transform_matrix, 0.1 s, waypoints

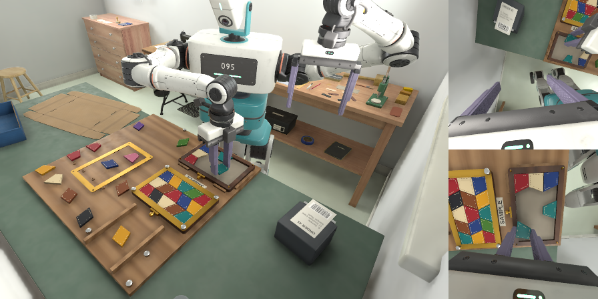R 437 62 65, -1 -1 -100, -83 56 1, 38. L 330 300 261, 0 0 -100, 0 -100 0, 128. Base. Camera 1022 230 602, -76 -21 -61, -27 96 2
right matrix: -0.559 -0.829 -0.012 0.437 -0.829 0.560 -0.006 0.062 0.012 0.007 -1.000 0.065; gripper: 0.038
left matrix: 1.000 0.002 0.000 0.330 0.002 -1.000 0.000 0.300 0.000 0.000 -1.000 0.261; gripper: 0.128
base: 0.000 0.000 0.000

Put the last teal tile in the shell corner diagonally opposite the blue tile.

right matrix: -0.397 -0.918 -0.004 0.444 -0.918 0.397 -0.003 0.089 0.004 0.002 -1.000 0.048; gripper: 0.035
left matrix: 1.000 0.001 0.000 0.331 0.001 -1.000 -0.001 0.300 0.000 0.001 -1.000 0.261
